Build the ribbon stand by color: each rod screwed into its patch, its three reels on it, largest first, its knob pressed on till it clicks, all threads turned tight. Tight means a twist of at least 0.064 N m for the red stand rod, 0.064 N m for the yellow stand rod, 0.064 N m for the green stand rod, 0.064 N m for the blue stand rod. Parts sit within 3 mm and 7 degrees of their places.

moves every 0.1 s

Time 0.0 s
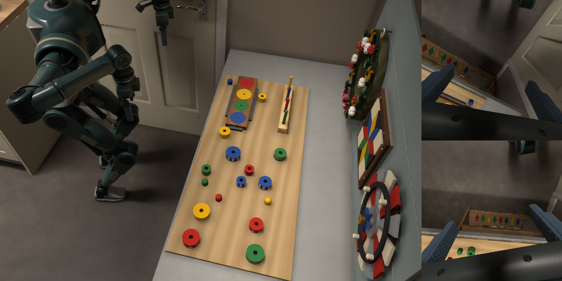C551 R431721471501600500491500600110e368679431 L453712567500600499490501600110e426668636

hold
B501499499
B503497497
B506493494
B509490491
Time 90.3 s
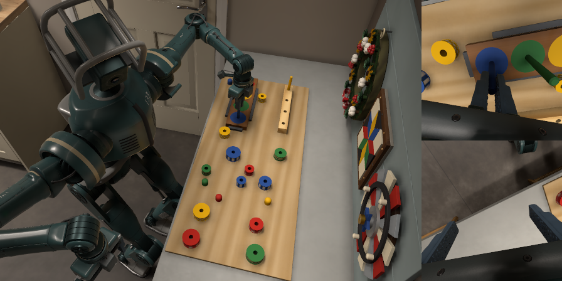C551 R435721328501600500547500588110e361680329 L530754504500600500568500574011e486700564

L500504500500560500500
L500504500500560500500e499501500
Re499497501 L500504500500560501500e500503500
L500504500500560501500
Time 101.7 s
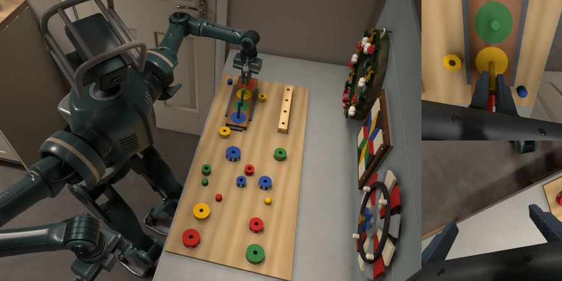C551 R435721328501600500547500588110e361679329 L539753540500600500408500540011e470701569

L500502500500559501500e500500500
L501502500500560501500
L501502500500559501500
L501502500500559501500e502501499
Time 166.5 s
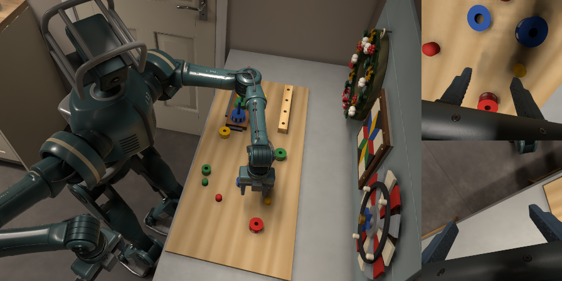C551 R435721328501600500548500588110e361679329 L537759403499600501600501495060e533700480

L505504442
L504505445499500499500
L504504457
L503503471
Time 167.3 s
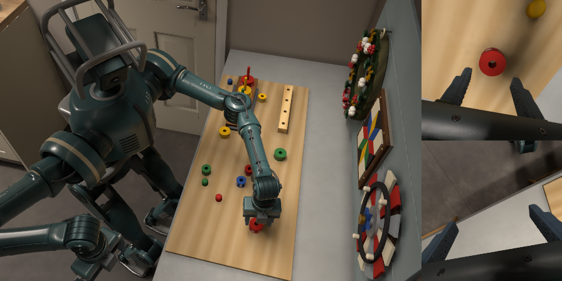C551 R435721328501600500547500588110e361679329 L539761380500600500600500495060e522703452

hold
L500500500
hold
L500504503
L500510505
L500519507
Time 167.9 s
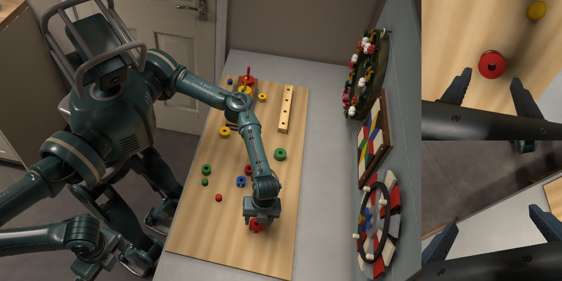C551 R435721328501600500547500588110e361679329 L539763381500600500600500495060e523704454

L499524506
L500521504
L500515501
L500507500
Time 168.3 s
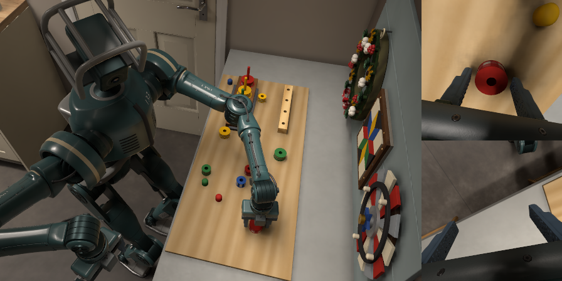C551 R435721328501600500547500588110e361679329 L539772382500600500600500495060e523708455

hold
L500500500
Le500496499
hold
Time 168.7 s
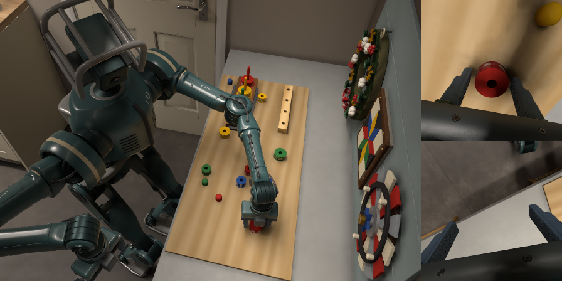C551 R435721328501600500547500588110e361679329 L539772382500600500600500495060e523708455

hold
L500500500500501500460
L500500500500501500460
L500500500500500500460
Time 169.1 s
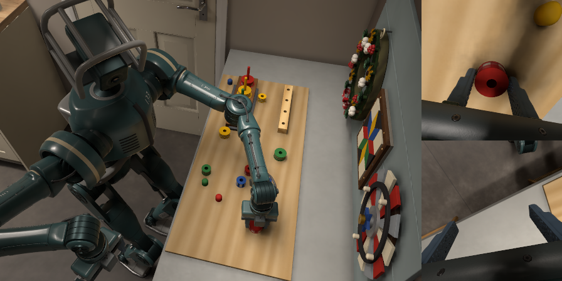C551 R435721328501600500547500588110e361678329 L539772382500600500600500495050e523708455

L500500500500500500460
L500500500500500500490
L500500500500500500490
L500499500500500500490
L500493501
L500486504
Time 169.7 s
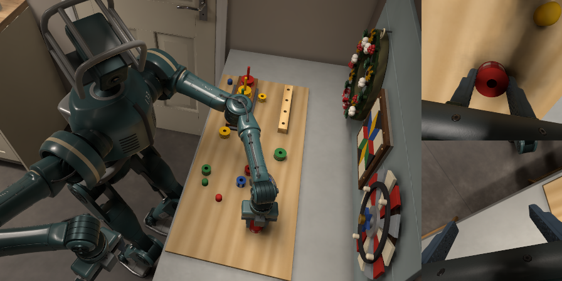C551 R435721328501600500547500588110e361678329 L539771382500600500600500495044e524707455

L500481518
L501478533
L502477549
L502477558e519485559
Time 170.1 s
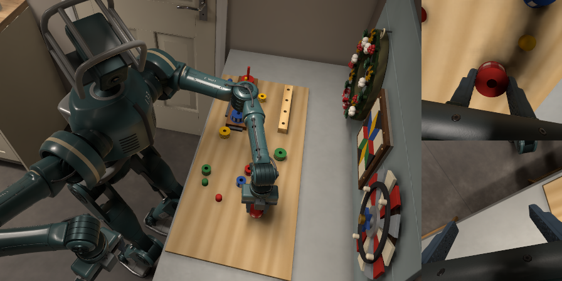C551 R435721328501600500547500588110e361678329 L539762395501600500600499495044e530703470

L502479562
L501480563
L501481565
L502483565
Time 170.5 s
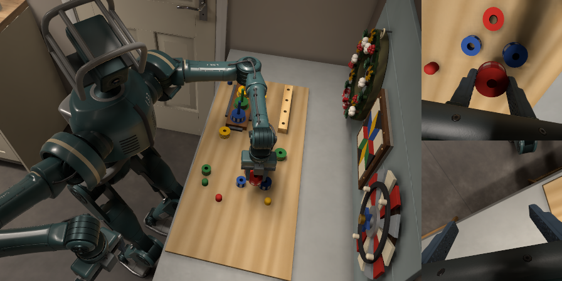C551 R435721328501600500547500588110e361680329 L540753422501600499600499494044e534698497

L502484565e491493561
L502485565501500501500e485492562
L502487565
L502488566
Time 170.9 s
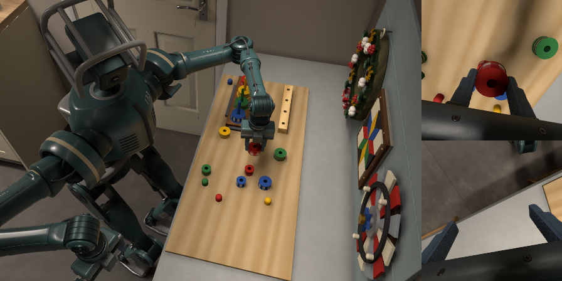C551 R435721328501600500547500588110e361679329 L540748446501600500600499495044e528696523

L502487565500500501500
L502488565
L502489566
L502490565
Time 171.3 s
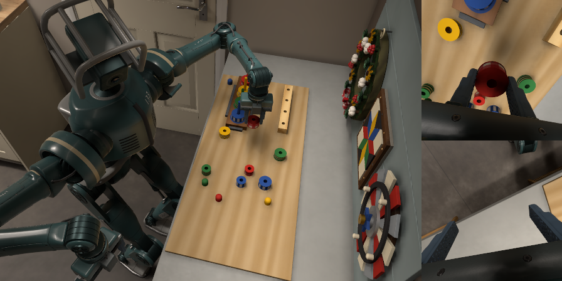C551 R435721328501600500547500588110e361679329 L541743473500600499600500495044e513696546

L502491565
L502492566
L502493565
L502494564
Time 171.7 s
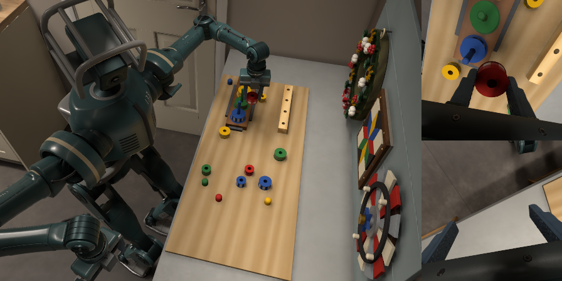C551 R435721328501600500547500588110e361679329 L542739502500600499600500494044e494698561

Re500500500 L502495565e463508517
L503496566
L503498565
L502500565
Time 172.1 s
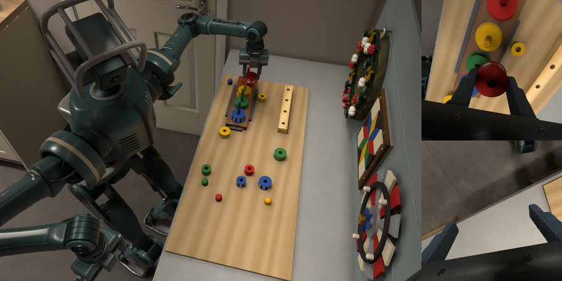C551 R435721328501600500547500588110e361679329 L543737533500600499600500495044e478701567

L502502561
L502504555
L502506539e491502502
L501507523e495503501
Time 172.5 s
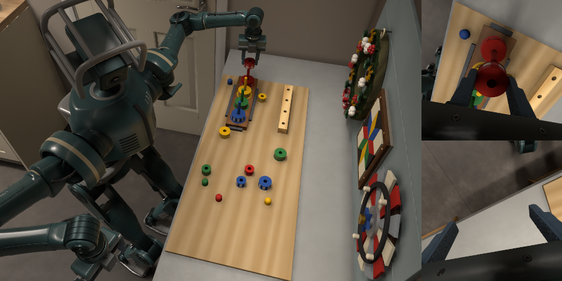C551 R435721328501600500547500588110e361679329 L543738556500600499600500495044e471701569

L501504510e498503500
L501501503
hold
hold
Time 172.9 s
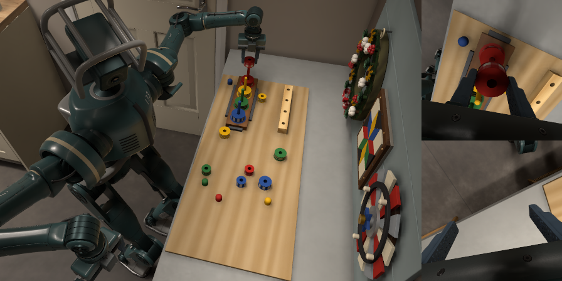C551 R435721328501600500547500588110e361679329 L543740558500600500600500495044e471702569

L501501498
L501504498
L500507499
L500510500
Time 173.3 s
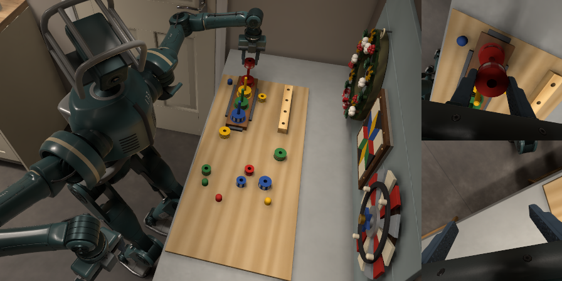C551 R435721328501600500547500588110e361679329 L543741558500600500600500495044e471702569

L500515500
L500521500
L499529500
L499535500
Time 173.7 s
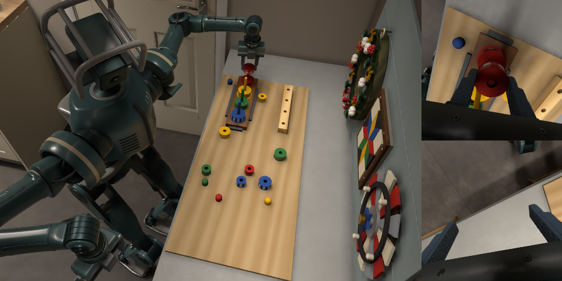C551 R435721328501600500547500588110e361679329 L543750558500600500600500495044e470702569

L500531500
L500522500e499502500
L500511500e499504500
hold
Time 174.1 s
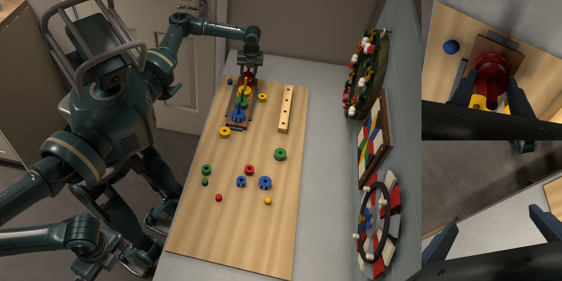C551 R435721328501600500547500588110e361679329 L543760558500600500600500495044e469702569

hold
hold
L499501500500500501512
hold
L500500500
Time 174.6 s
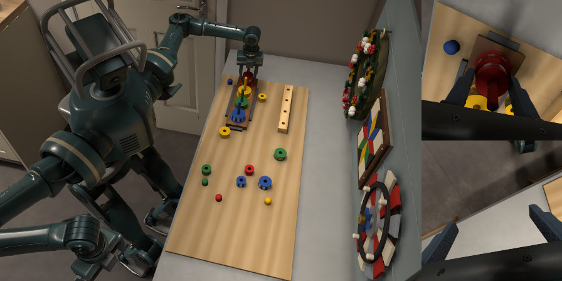C551 R435721328501600500547500588110e361679329 L543760558500600500600500495056e469702569

hold
L501496500
L500489500
L499481496500500500503
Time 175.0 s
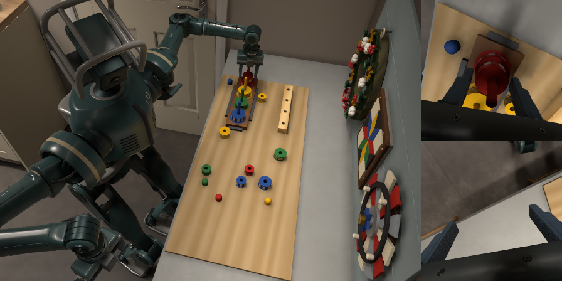C551 R435721328501600500547500588110e361679329 L543758558500600500600500495056e470702569

L495475488
L490473474498502500500
L484474458495505500500
L480477446492507501500e498505500
